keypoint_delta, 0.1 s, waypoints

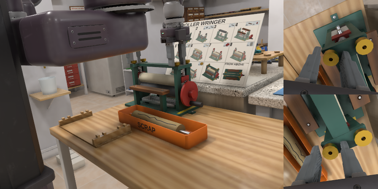R 117 124 877, 0 100 0, 91 0 42, 36. L -49 123 1067, 0 100 -1, 99 1 13, 36. Base. Camera 324, -3 26 97, 99 10 0

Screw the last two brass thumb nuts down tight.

R499499501530501472472501528 L500500500481500535520500464 B501499500
